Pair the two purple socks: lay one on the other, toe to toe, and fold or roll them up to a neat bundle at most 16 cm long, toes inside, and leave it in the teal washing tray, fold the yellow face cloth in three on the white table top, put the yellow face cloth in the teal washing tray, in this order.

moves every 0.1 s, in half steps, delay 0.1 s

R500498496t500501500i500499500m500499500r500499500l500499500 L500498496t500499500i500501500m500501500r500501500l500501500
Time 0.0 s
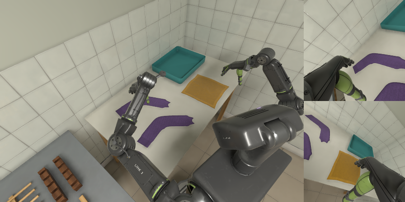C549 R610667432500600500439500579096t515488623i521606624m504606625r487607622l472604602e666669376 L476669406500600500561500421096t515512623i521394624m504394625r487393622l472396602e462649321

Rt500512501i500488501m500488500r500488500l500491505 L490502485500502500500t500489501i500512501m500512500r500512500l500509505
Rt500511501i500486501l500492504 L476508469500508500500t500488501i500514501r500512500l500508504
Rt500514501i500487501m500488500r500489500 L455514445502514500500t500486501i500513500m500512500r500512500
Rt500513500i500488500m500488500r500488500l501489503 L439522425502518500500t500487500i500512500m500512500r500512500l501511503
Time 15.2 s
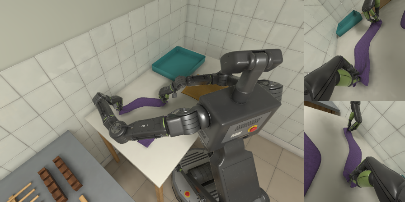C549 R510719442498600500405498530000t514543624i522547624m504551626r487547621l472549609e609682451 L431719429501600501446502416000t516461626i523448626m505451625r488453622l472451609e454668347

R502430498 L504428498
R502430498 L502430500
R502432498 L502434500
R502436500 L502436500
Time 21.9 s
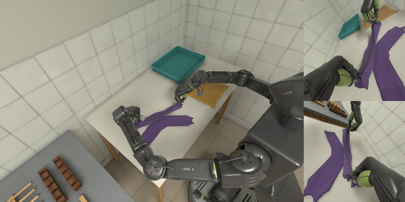C549 R537706420498600500400498503000t513543624i522546624m504551626r487547621l472549609e634677440 L467707388501600501471501404000t516461626i523448626m505451625r488453622l472451609e496671301

R523542455 L523542453
R523540457 L523540457
R522538461 L524538461
R520536463 L520532465
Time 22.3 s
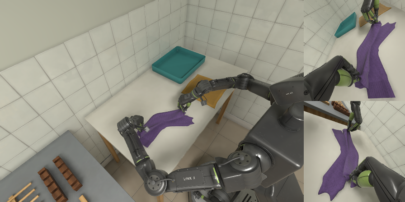C549 R541715412498600500400498503000t513543624i522546624m504551626r487547621l472549609e636682439 L471715379500600502471502404000t516461626i523448626m505451625r488453622l472451609e497674292

R518530468 L518528468
R517526470 L517528470
R515524476 L513524474
R510514485 L510514485
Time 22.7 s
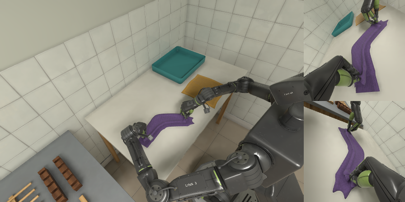C549 R545723404498600500400498504000t513543624i522546624m504551626r487547621l472549609e639688436 L475723372500600502471502404000t516461626i523448626m505451625r488453622l472451609e499677282

hold
hold
hold
hold
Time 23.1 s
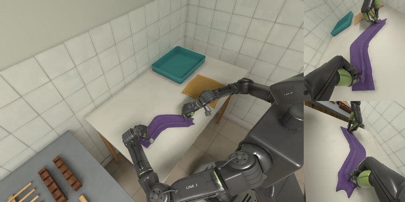C549 R545724403498600500400498504000t513543624i522546624m504551626r487547621l472549609e639688436 L476724370501600502471502404000t516461626i523448626m505451625r488453622l472451609e500677281

hold
R504498500t504518492i498492496m501496497r500502501l500502501 L502496498t501477491i497513495m500503498r500498500l500498501
R508498501t502502498i499504501m500507500r499512502l498510502 L499496494t500493496i498499499m499492500r500492500l498490502
R510498501t502483501i500522503m500514500r499522501l499520501 L499498492t499512499i499484500m499482501r499478500l499480501
R510498501t501476501i499521501m500518500r499523500l500521500 L501498494t500519499i499479499m500478501r499476500l500479500
R508498499i499517500r501516499 L501496494t500520500i500480498m500484500r500483500
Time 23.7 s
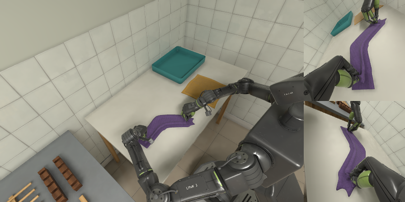C549 R547724403498600500400498503008t515536624i522559627m504560625r486563623l470563610e640688436 L475725369501600502471502404010t515465624i521441627m504439626r487439622l470437610e500676280

R510494499i499510499m500510500l501508499 L499494494t500511500i500490499r501492500l501492499
R512482499l501504499 L499482490t500503500l501496499
R514468500i500503499 L499466488
R514452500 L499450488
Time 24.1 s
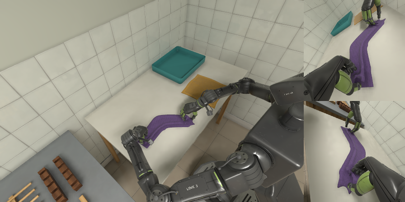C549 R548722403498600500400498503037t515521625i521573626m504573625r488574622l472575609e641687437 L475722368501600502471502404038t515480625i521426625m504427625r488427622l472425609e500675278

R517442504500502500500 L505442493500504500500t500504500i500495500m500495500r500495500l501495500
R529444523500508500500 L531450506498516500500t500508500i500492500m500492500r500492500l500492500
R543450541500514500500 L557466521498526500500l500493500
R553464552500516500500e553470520 L574482531498534502500e495500529
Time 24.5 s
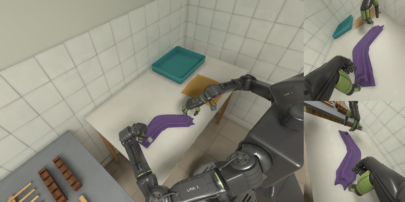C549 R552712405498600500400498506038t515520625i521573625m504573625r488574622l472576609e643683439 L476713367501600502466502406046t515483625i521422625m504423625r488422622l472420609e499672278

R553476556500518500500 L579494535498536502500e494504537
R551480556500518498500 L581498535498538500500
R549482555500518498500 L581500535498538500500
R547482555500518500500 L577498535498536500500
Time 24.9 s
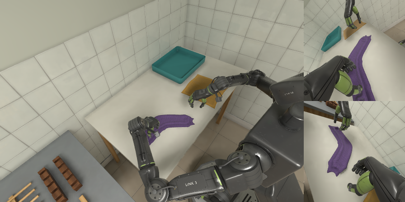C549 R564706418499600500402498520038t515520625i521573625m504573625r488574622l472576609e658677443 L495711375500600500440500420054t515488625i521419625m504419625r488419622l472417609e498674288

R551482554500518500500 L579498535498536500500
R551480556500518498500 L581498535500536502500
R551480556500520498500 L579498535500536502500
R549482555500518500500 L577498535498536502500
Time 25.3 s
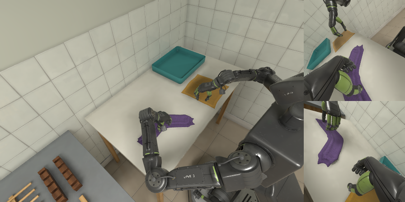C549 R574702430499600500406499534038t515520625i521573625m504573625r488574622l472576609e671672443 L511711383498600499421498439054t515488625i521419625m504419625r488419622l472417609e498677300

R549482553500518500500 L576498533498536500500
R549480555500518498500 L576498533500536500500e512502567
R549480555500518498500 L576500533500536502500e514498569
R549480555502518500500 L578502533500538502500
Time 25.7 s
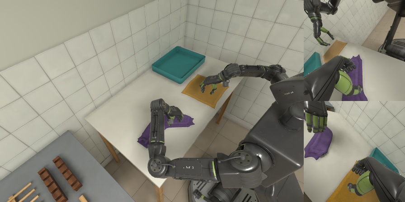C549 R585698442499600500411500546038t515520625i521573625m504573625r488574622l472576609e682667441 L527711390497600499407497462054t515488625i521419625m504419625r488419622l472417609e501678315

R549482555502518500500 L578504533500538502500
R549482553500518500500 L576506533500536502500
R546480551500518500500 L574508531500534502500
R539482544500516498500 L564510527500530502500
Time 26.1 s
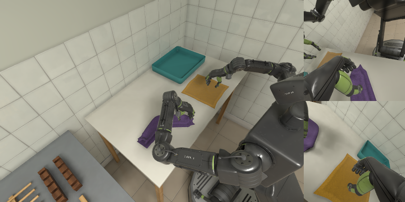C549 R595695454499600500418499558038t515520625i521573625m504573625r488574622l472576609e691663438 L544713398495600499401495489054t515488625i521419625m504419625r488419622l472417609e508679330

R532486534500512498500 L551508520500524500500
R518492518500508500500 L527504509500514500500
L508500501
hold
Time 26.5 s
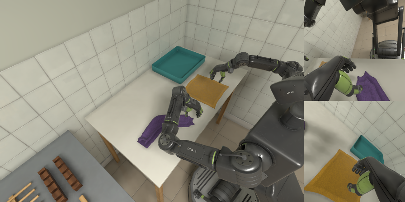C549 R601693461500600500423500564038t515520625i521573625m504573625r488574622l472576609e694661437 L553715402494600500400494504054t515488625i521419625m504419625r488419622l472417609e512679337

hold
hold
hold
R498498496 L498498496
hold
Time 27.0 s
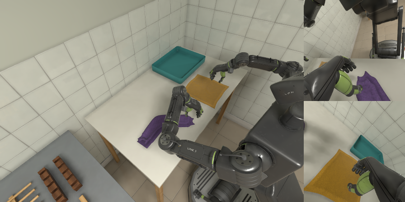C549 R601693460500600500423500564038t515520625i521573625m504573625r488574622l472576609e694661437 L553715402494600500400494504054t515488625i521419625m504419625r488419622l472417609e512679337

L498498496
hold
hold
L500518496
L499538494
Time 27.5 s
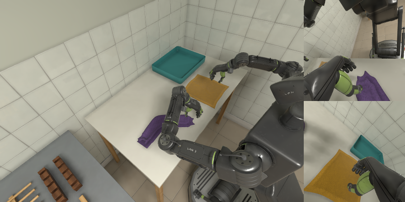C549 R600693460500600500423500564038t515520625i521573625m504573625r488574622l472576609e694661437 L552715402494600500400494504054t515488625i521419625m504419625r488419622l472417609e512680336

L499544494
L500540496
L500536496
L500530496
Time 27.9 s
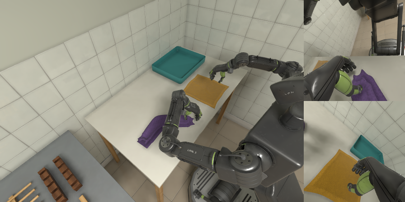C549 R600693460500600500423500564038t515520625i521573625m504573625r488574622l472576609e694661437 L552723401494600500400494504054t515488625i521419625m504419625r488419622l472417609e513683335

L500516498
hold
hold
L498502496t500494500i500505500m500505500r500505500l500505500
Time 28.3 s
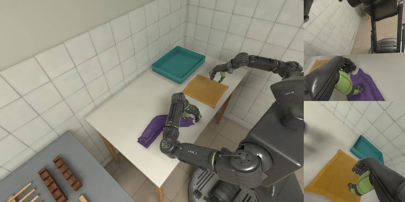C549 R600693460500600500423500564038t515520625i521573625m504573625r488574622l472576609e694661437 L552727401494600500400494504054t515488625i521419625m504419625r488419622l472417609e513685334

L496502497
L492502497t500494500m500505500r500505500l500505500
L492502497t500495500i500505500m500505500r500506500l500505500
L492502497t500496500i500505500m500505500r500506500l500505500
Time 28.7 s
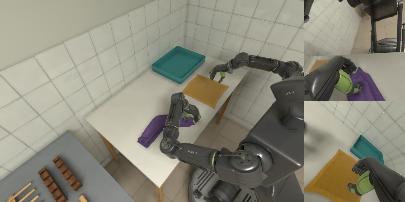C549 R600693460500600500423500564038t515520625i521573625m504573625r488574622l472576609e694661437 L551727401495600500400495504043t515482625i521422625m504425625r488425622l472423609e513685334

L492502497t500496500i500505500m500505500r500506500l500505500
L492502497t500495500i500505500m500505500r500506500l500505500
L492502497t500495500i500505500m500505500r500506500l500505500
L494502497t500495500i500505500m500505500r500506500l501505500
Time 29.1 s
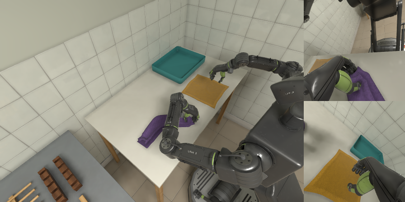C549 R600693460500600500423500564038t515520625i521573625m504573625r488574622l472576609e694661437 L550727401494600500400494504033t515477625i521427625m504431625r488432622l472429609e513685334

L494502499t500495500i500505500m500505500r500506500l501505500
L494502499t500495500i500505500m500505500r500506499l500505500
L494502497t500495500i500505500m500505500r500506499l500505500
L494502497t500495500i500506500m500505500r500506500l500505500
